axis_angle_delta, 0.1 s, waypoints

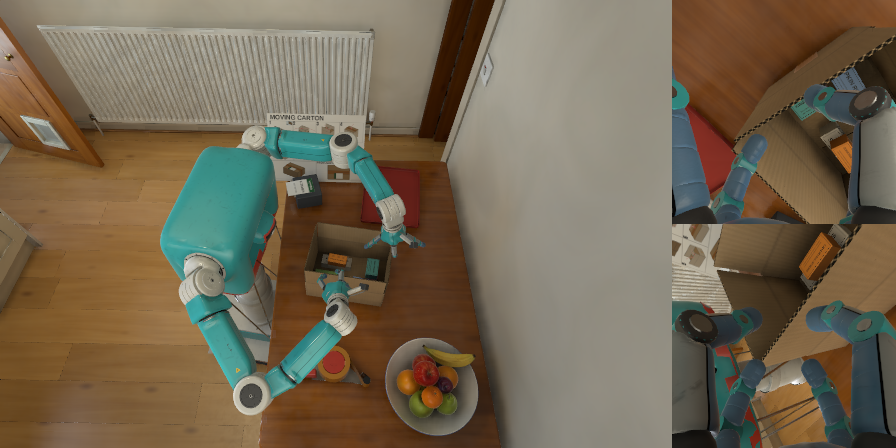R 390 -129 995, -22 79 -58, -29 -62 -73, 44, tips 0 -29 124, 29 0 123, 0 28 123, -29 0 124. L 571 20 1006, 19 0 -98, 10 -99 2, 42, tips 0 28 123, 92 0 112, 0 -27 123, -95 0 110. Base. Camera 477 -666 2129, -9 55 -83, 99 17 1

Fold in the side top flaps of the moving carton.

right position: -2.0 2.1 0.7; rotation: -0.40 -0.52 0.75 9.4; gripper: 4.3; thumb: 0.0 -0.1 0.0; index: -0.1 0.0 0.0; middle: 0.0 0.0 0.1; ring: 0.0 0.0 0.0
left position: 0.4 -0.2 -0.2; rotation: 0.21 -0.31 -0.93 1.1; gripper: 4.3; index: 0.4 0.0 -0.4; middle: 0.0 0.0 0.0; ring: -0.1 0.0 -0.1
base: 0.0 0.0 0.0
